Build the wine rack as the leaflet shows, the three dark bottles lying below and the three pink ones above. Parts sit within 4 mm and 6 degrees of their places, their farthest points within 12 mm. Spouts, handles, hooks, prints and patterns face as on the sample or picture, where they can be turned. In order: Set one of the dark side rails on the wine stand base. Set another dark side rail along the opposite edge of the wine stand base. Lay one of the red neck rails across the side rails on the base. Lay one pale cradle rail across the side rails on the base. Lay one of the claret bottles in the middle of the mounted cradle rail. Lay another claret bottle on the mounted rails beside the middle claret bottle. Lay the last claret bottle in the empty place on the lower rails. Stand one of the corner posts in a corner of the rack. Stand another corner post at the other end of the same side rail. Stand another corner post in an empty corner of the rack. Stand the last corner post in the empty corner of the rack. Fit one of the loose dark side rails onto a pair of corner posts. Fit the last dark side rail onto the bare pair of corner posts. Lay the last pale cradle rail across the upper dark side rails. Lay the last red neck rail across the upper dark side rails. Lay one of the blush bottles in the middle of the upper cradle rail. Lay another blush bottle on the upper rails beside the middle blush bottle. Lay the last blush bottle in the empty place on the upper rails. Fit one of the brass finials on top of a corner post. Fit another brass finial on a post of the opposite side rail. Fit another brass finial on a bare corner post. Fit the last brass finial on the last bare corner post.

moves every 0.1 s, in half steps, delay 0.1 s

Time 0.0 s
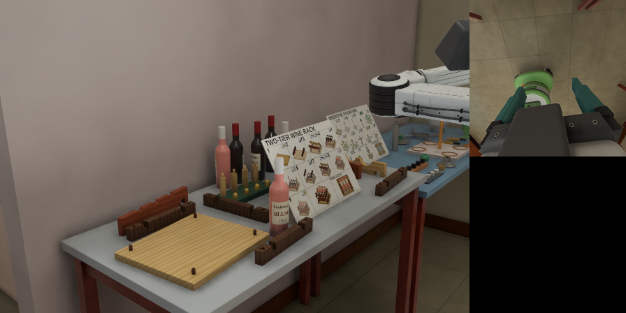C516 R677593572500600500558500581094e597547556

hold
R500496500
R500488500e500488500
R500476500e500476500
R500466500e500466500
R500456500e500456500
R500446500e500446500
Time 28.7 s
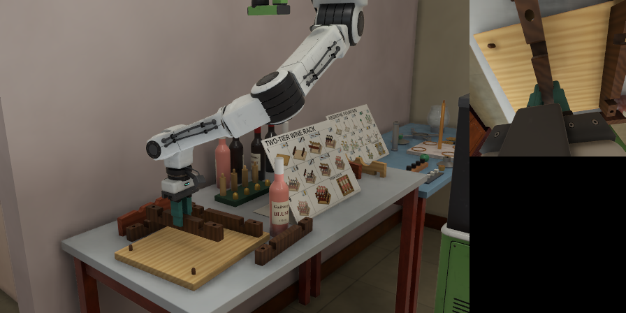C516 R458633549500600500559500580023e523540512

R458516418
R463514433499498502500
R475510454
R485504470
R494500485
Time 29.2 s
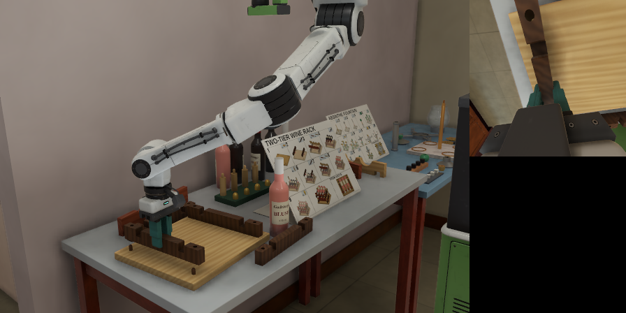C516 R449637531500600500559500581023e521541514

R497500495
hold
hold
hold
R502504501501500498500
R502508501
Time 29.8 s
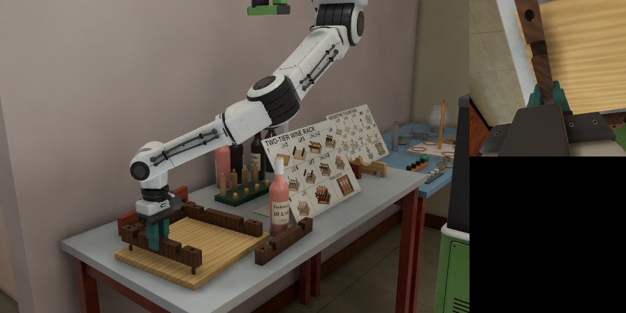C516 R448637530500600500559500581023e520542514

R500514500
R500518500
R500518500
R500512500
R500508500
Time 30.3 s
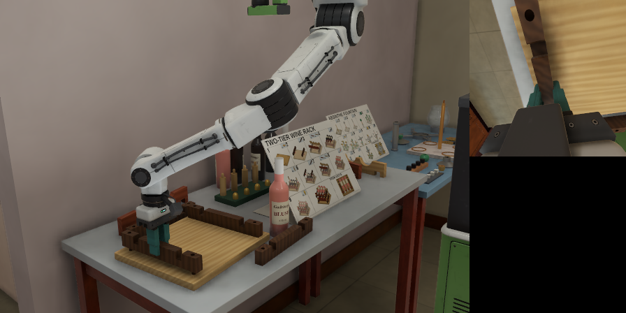C516 R448641530500600500559500581023e520544516

hold
hold
R502514501
R502524501
R504530499
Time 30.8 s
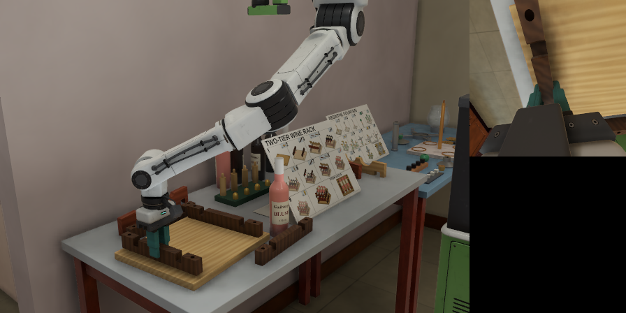C516 R448644530500600500559500581024e519546517

R504528499
R504528499
hold
R503518499
R502510501e495500503
R502508501
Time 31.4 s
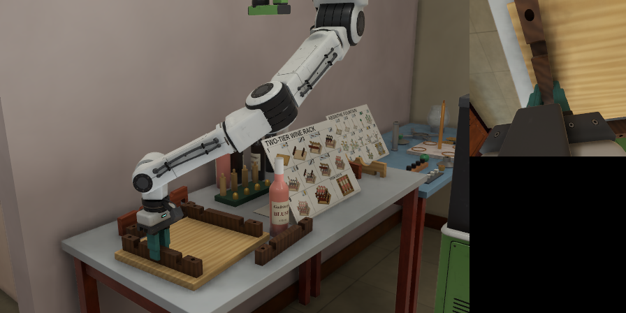C516 R448644530500600500559500581024e519546517

hold
hold
R500504500501500498512
R500500500
hold
hold
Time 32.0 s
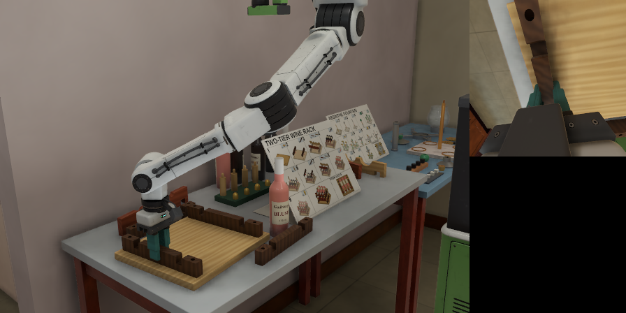C516 R448644530501600500559499581024e519545517

hold
hold
hold
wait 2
R501488498
R500474500
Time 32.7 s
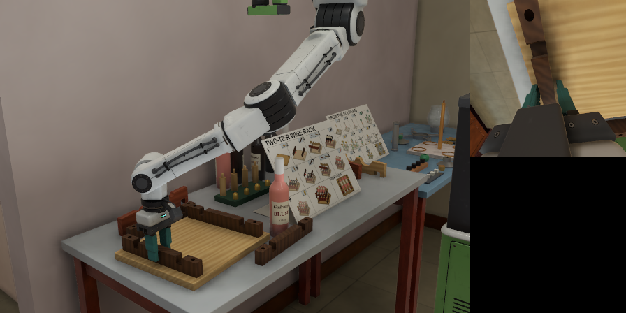C516 R448643530501600500559499581036e519545517

R501458504500502500500
R498448512500506500500
R494444525500512500500
R492448542500520500500e488468492
R489462558500528500500e478474503
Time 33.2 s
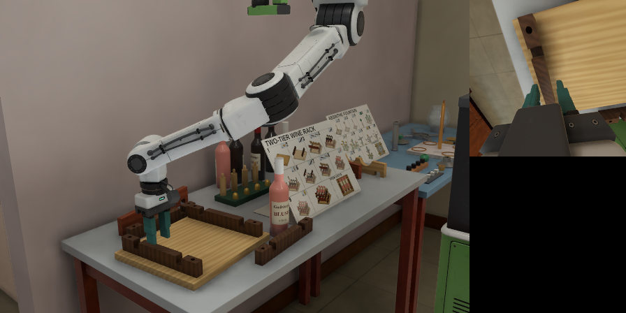C516 R447631535501600500565500576036e519538513

R487476570500534500500e470484515
R485490577500538500500e465494524
R484496579500540500500e463498530
R484500579500540500500e461500534
R484500579500540500500
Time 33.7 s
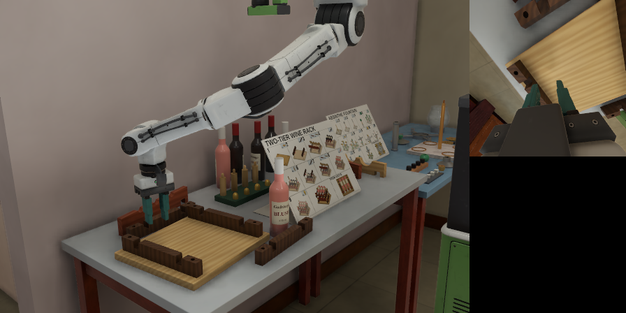C516 R443627554501600500587500550036e510536520

R484502579500538500500
R484500581502538501500
R482500580502540501500
R484502579500540500500
R484502579500538500500e460498552
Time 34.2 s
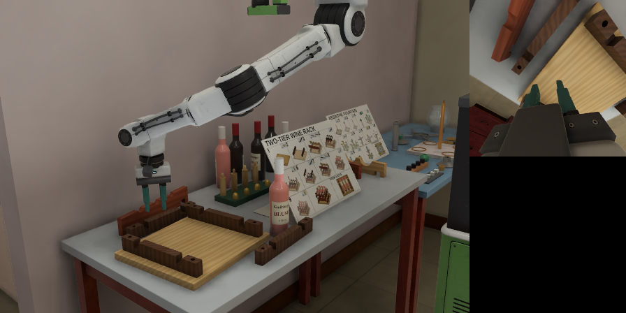C516 R439628575501600500599499516036e500537531

R484500579500538500500
R482500578500540500500
R484502581502540501500
R484502581501538503500
R484504579499538502500
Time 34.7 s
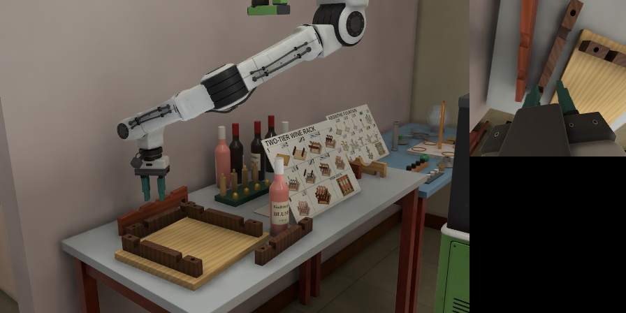C516 R434629596500600500598500481036e491537546

R485510577500538500500
R484516573500536500500
R487522563500532500500e485508565
R491524552501526503500e489508553
R493522534501516503500
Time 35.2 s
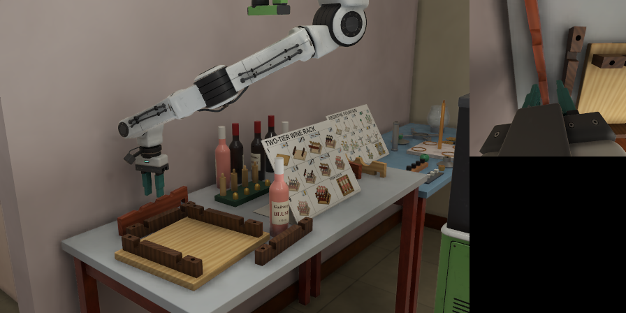C516 R431633613500600500588500453036e486540563

R496518518500510500500
R498510506
hold
R500500500
hold
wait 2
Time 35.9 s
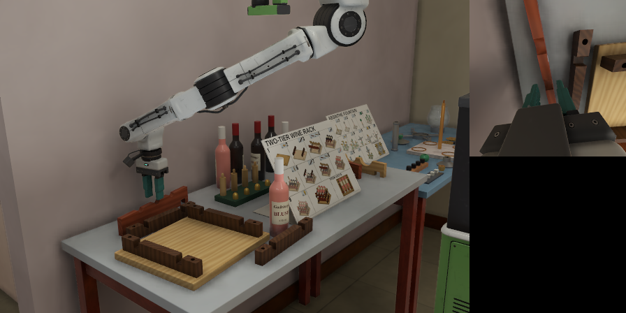C516 R430636616500600500586500449036e486541567

R502508501
R503520499
R503534499499500502500
R500538500
R500530500
R500518500
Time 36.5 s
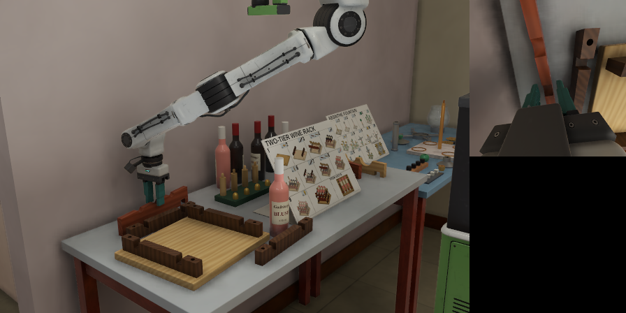C516 R431643616500600500586500449036e488546570

R500508500
hold
hold
hold
R500500500500500500464
hold
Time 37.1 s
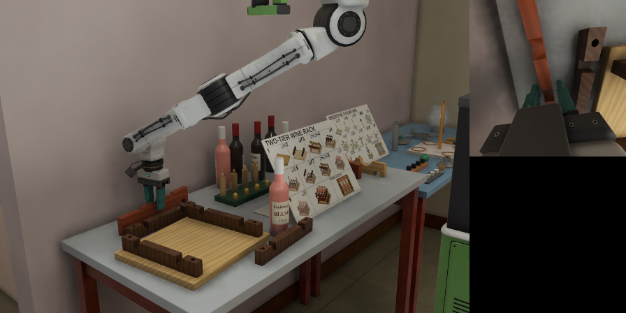C516 R430645616500600500586500449036e488546571

hold
hold
hold
R500498500
hold
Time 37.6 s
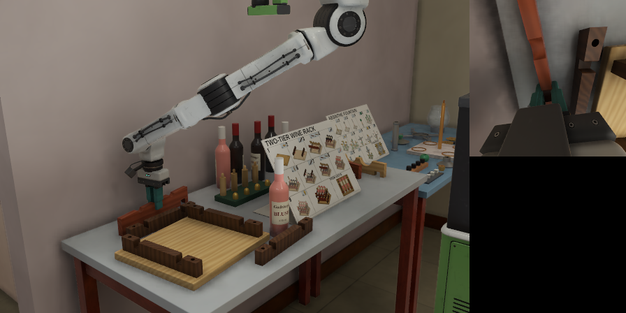C516 R430645616500600500586500449018e488546571

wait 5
R500496500
hold
hold
hold
R501488498
R504476495
R509458486
R516444478e497466440
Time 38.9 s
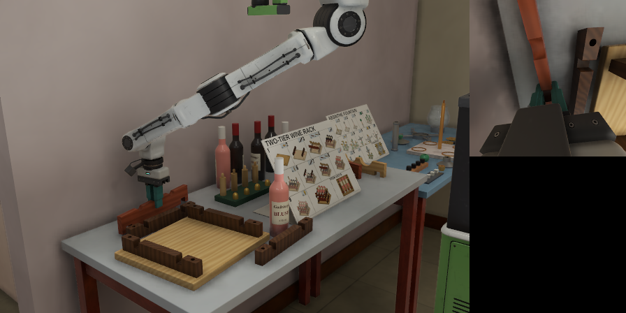C516 R431641615500600500586500449018e487544567

R527432465501502498500e501456420
R537430451e509456410
R549438434501502498500e521458399
R557452424500502500500
R563466418500504500500
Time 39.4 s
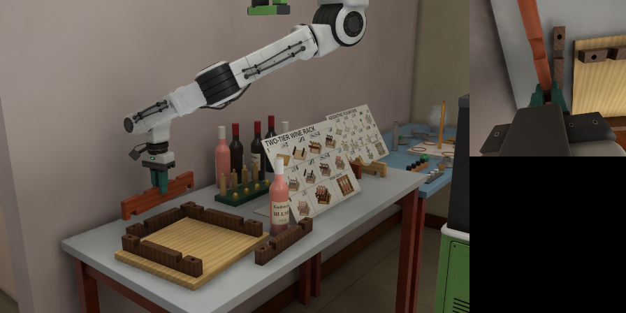C516 R440626603499600500585500448018e491533543

R566478415
R567488413501504498500
R568494411e559482418
R568498411499504497500
R568498409
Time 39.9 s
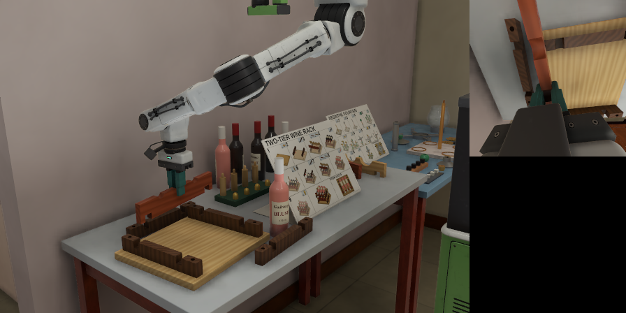C516 R455622583499600500584501445018e503530524

R568500411500502500500
R566502410500502500500e579480434
R565506412500504500500e576480443
R564510416e575484451
R556512428500502500500
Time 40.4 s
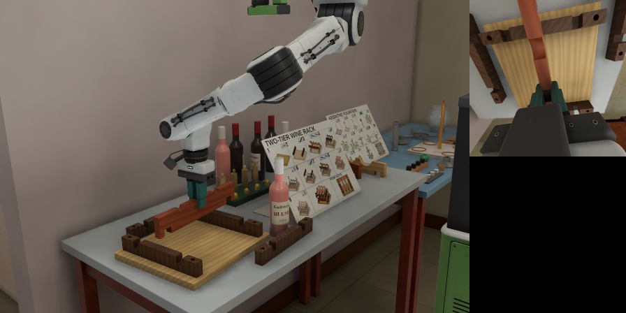C516 R474623557499600500582500442018e527525503

R545512441500502500500
R532512460
R520508473
R508502488
hold
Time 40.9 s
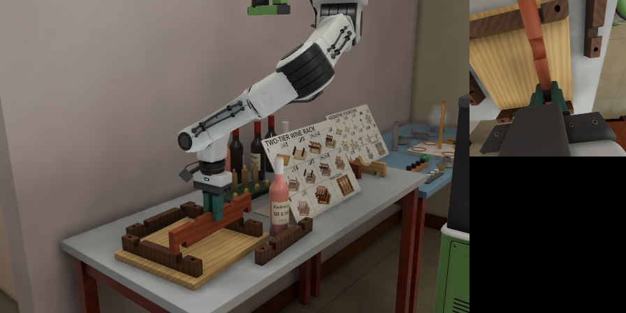C516 R483626545499600500581500442018e537524499

R502498501
hold
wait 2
R498502499
R498508499
R499512502
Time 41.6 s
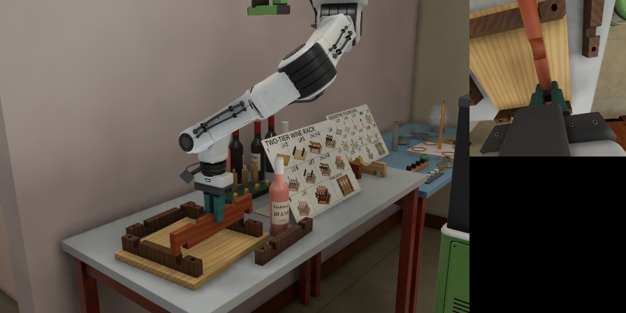C516 R483626545499600500581500442018e537524499

R499516502
R500518500498500499500
R500522500
R500524500
R500528500
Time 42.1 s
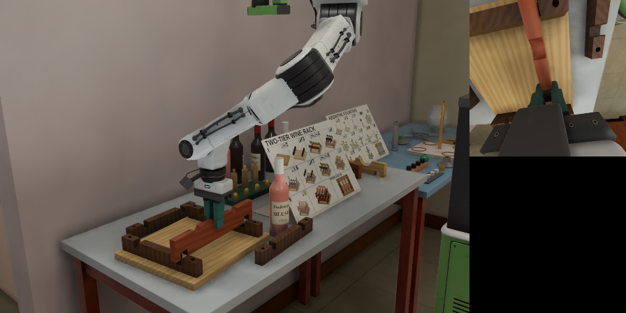C516 R483631545500600499581499442018e536527500

R500524500
R500516500
R500508500
R502506501
hold
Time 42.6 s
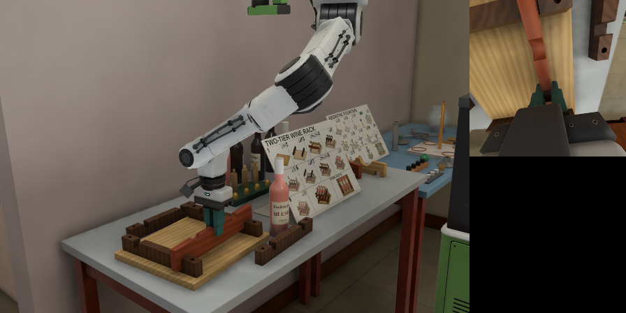C516 R483636545500600499581500442018e535531501

hold
hold
R500514500
R498528499
R498534499
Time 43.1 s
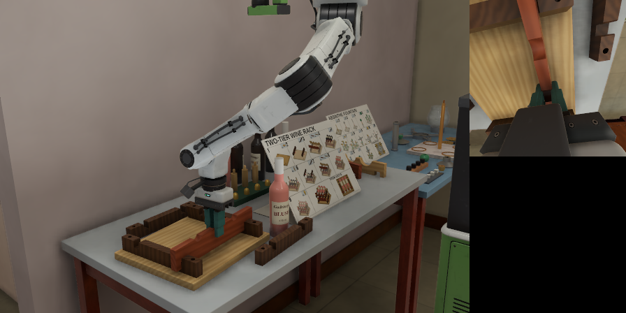C516 R483638545500600499581500441018e535533502

R500530500
R498528499
hold
R500526500
R503524499
R500514500
R500506500
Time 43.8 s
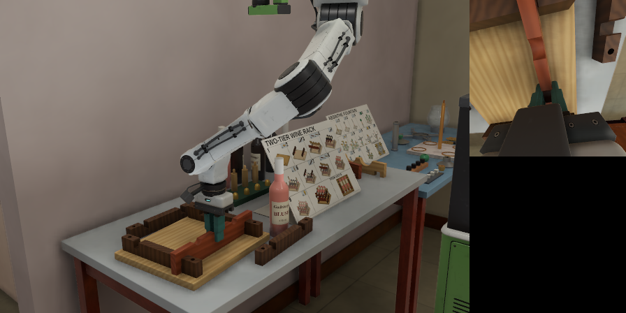C516 R483640545499600499581500441018e535533502

R499504502
hold
hold
R497502501500500500512
hold
R497500501
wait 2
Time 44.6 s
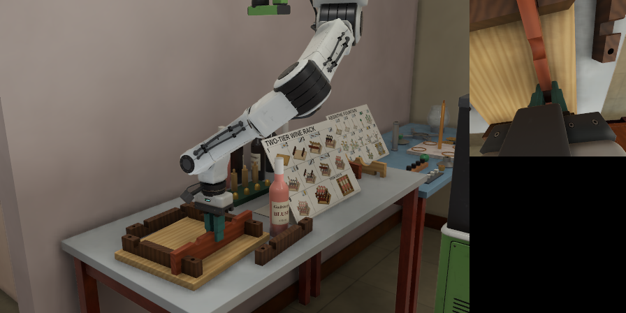C516 R483640545500600499581499441018e535533502

hold
hold
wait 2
R502490501502500501505
R502476501
R503456505500500500500
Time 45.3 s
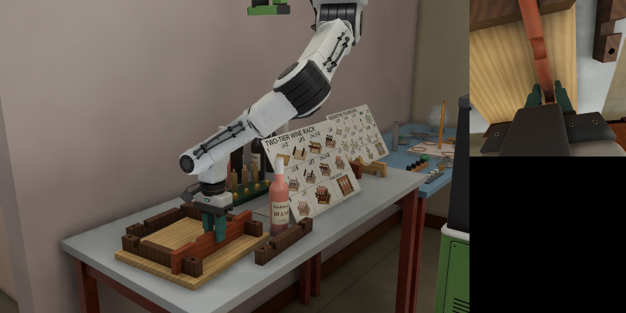C516 R483638545499600500581500441030e535532502

R504440512
R510428528
R515422543
R523424563e480458497
R530430575
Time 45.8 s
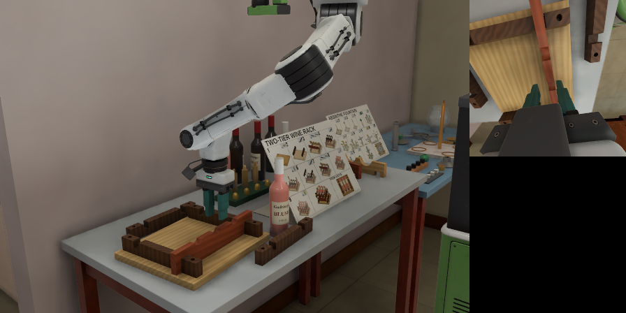C516 R485621552499600499581500441035e534522499

R534434583501502498500
R533436585501504498500
R534438587501508498500
R536438588500512500500
R537436586500516500500
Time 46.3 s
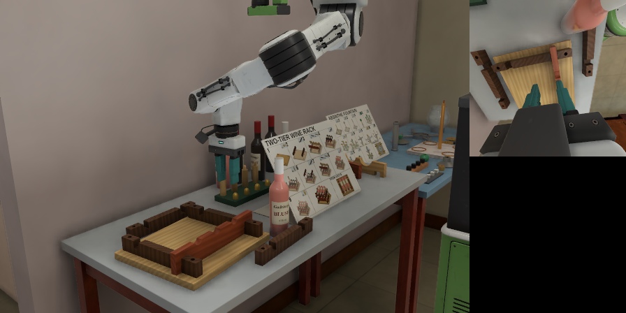C516 R493606572500600499579500439035e525517502

R537436586500522500500
R537438586501526498500
R539438587501526498500
R539440587500528500500
R539444587500528500500e427518579
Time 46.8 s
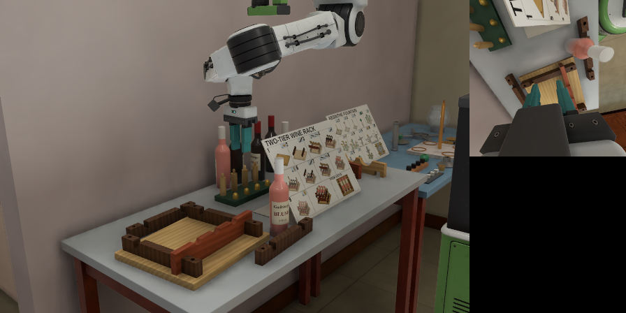C516 R504588597500600499564500423035e503513518

R541452587500528500500e429526588
R544462590501528498500
R546476595501530498500
R548488598500532500500
R551494599500534500500
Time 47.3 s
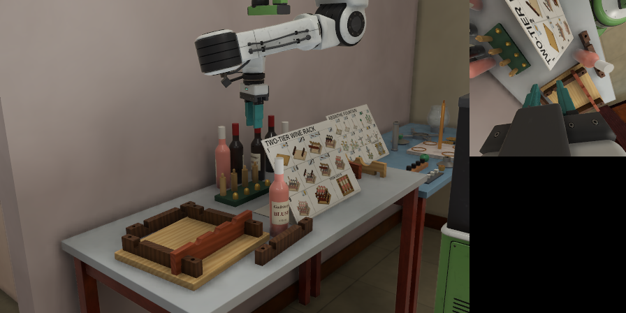C516 R515578620500600499542499409035e485517547

R551498599502534501500
R553502600502532501500
R554504598500532500500
R554510598501532498500
R553516595501532498500e507510631
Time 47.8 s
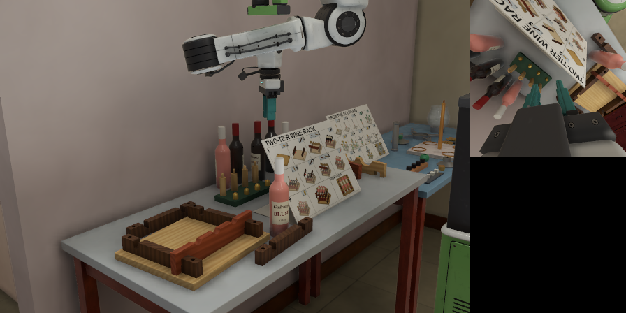C516 R528578646499600499513499401035e478520585

R553524594502532501500e515510625
R556530592502532501500e522512617
R554536592502530501500
R554536592500530500500
R556536590501530498500
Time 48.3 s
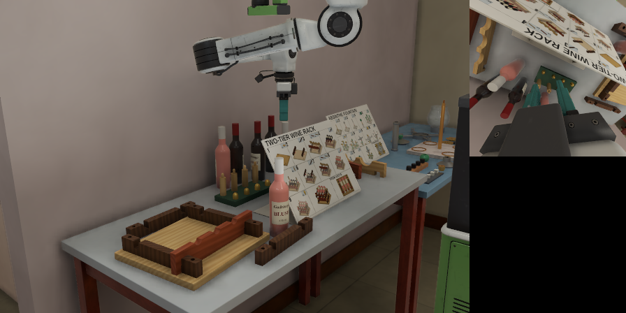C516 R541585668499600499487499401035e482523611

R556536590503532499500
R554536590502532501500e553512589
R557538589502530501500e559506589
R558542587502528501500
R554546583503528499500
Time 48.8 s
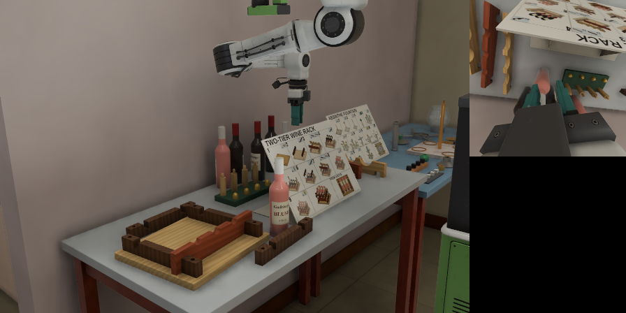C516 R557596694500600499458499409035e500528640

R551556576501528498500
R546566570502524501500
R542578563502522501500
R538584557502520501500
R534590551503518499500e571536534
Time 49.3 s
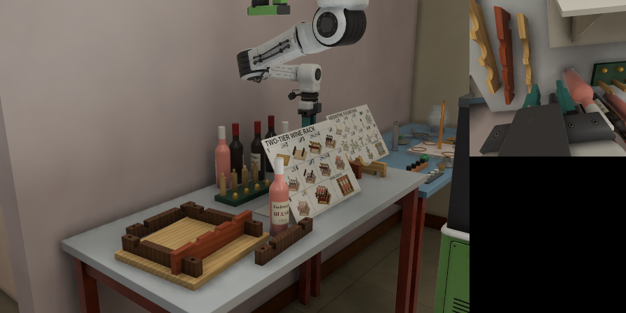C516 R570613712500600499439499421035e518537654

R532588549503516499500
R527578540502514501500
R521566532502512501500
R513546523503508499500
R509530516501504498500
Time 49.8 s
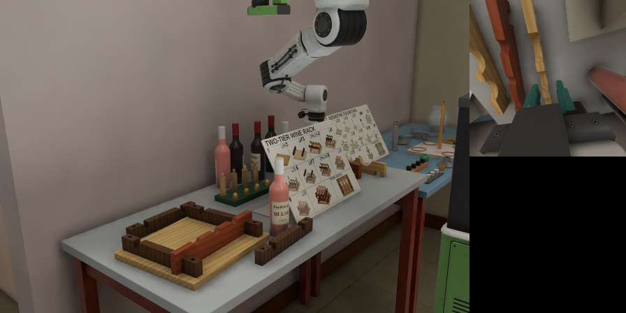C516 R577633723500600500429499430035e535545659

hold
R501504503
R498500499502500501500
hold
R500498500
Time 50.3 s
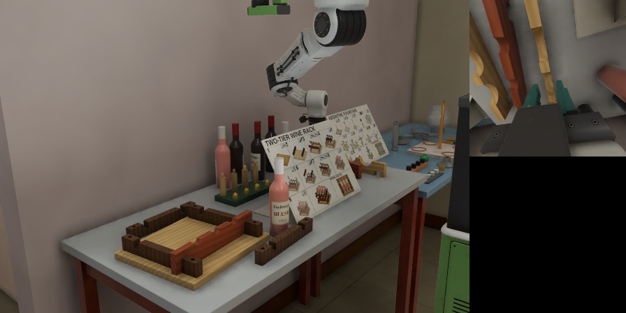C516 R578636724500600500428500431035e537545660

hold
hold
R500510500
R498522499
R501536498
R500546500
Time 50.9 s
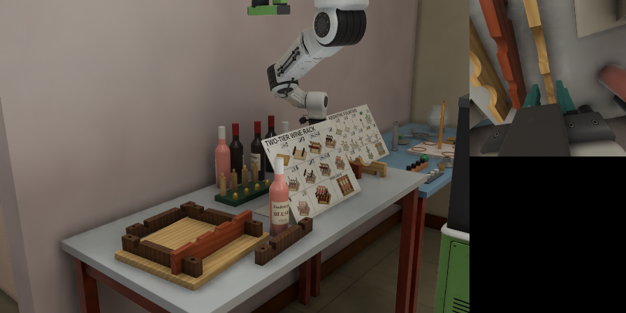C516 R578639724500600500428500431035e539547660

R500548500
R500544500
R498530499
R501518498
R499506502
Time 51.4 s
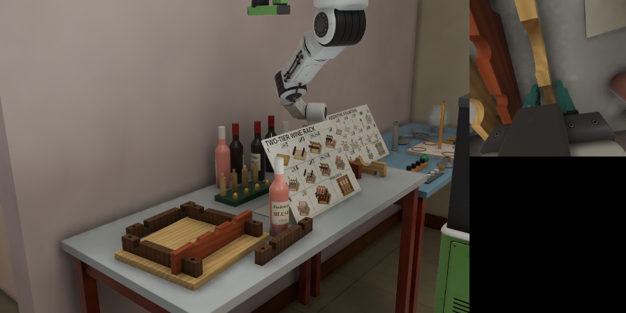C516 R578649724500600500428500431035e545552659

hold
R500500500
hold
hold
hold
R500500500500500500465
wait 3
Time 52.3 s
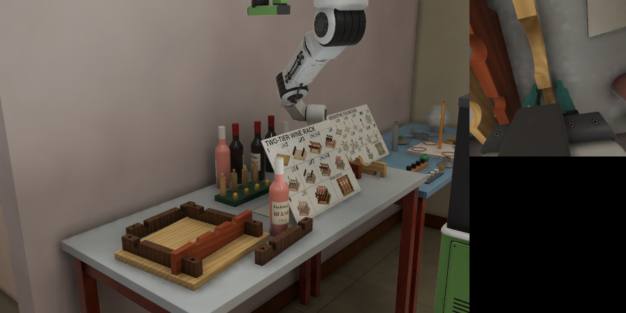C516 R578650725500600500428500431035e546552659

hold
hold
hold
hold
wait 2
R501488498
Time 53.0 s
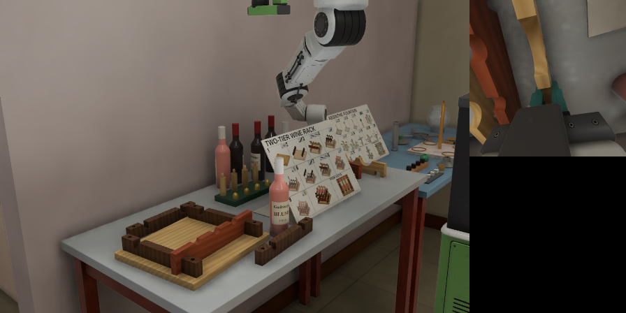C516 R578650725500600500428500431018e546552659

R499474497
R497452497e465474505
R495434496500498500500
R492412493
R491398491498496499500
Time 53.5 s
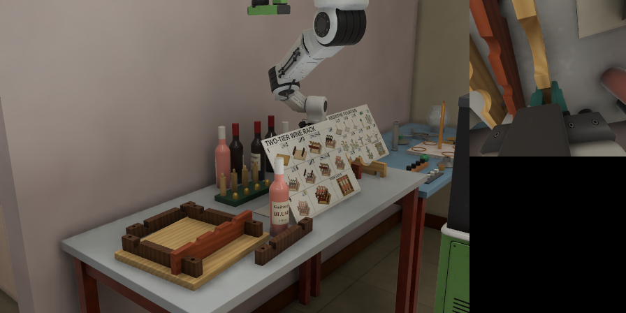C516 R577637723500600500428500430018e536546659

R491390491498496499500e443446500
R491388491498496499500e451444503
R489388490500496500500e452444499
R489388490500494500500e458446499
R489388488e463444498
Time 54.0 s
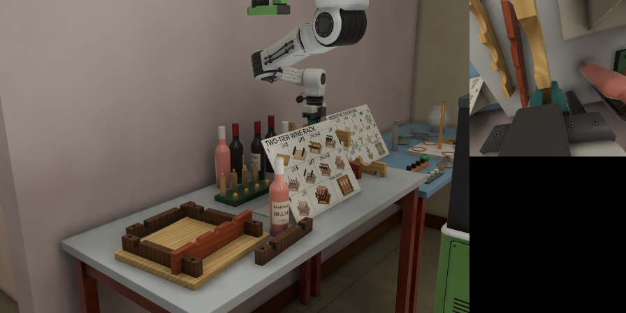C516 R574608721500600501431500427018e522532658

R487388487498494499500e467444497
R481396481498492499500e461446489
R473408472498488499500
R459428459500484500500
R446448448500478500500
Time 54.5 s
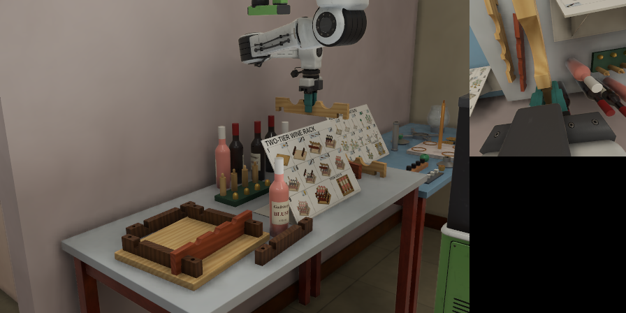C516 R569585716500600500437500423018e514521656

R435470436500472500500
R427486427498470499500e429496428
R423494422497468501500
R423498422497468501500
R425498420500468500500
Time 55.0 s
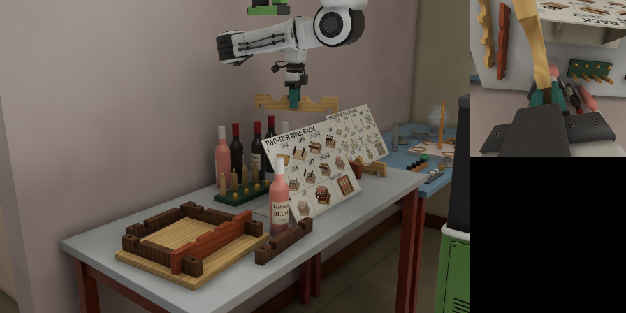C516 R549579696500600500461500408018e493519635

R424500418500468500500e444504401
R424500418498468499500e448498396
R424498418498468499500
R427498417500468500500
R427498415500466500500
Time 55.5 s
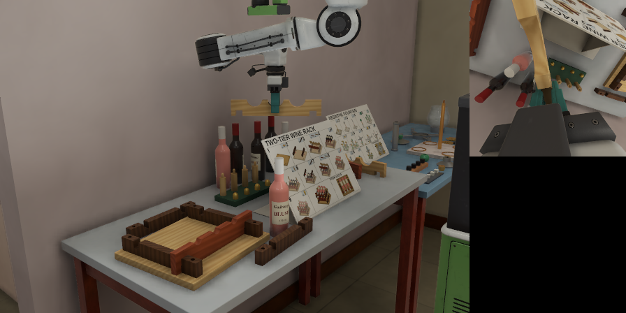C516 R529579675500600500490500401018e481520607

R429500415498466499500e477496385
R429498415498468499500
R429498415499468502500
R429502415499468502500
R431508416500468500500
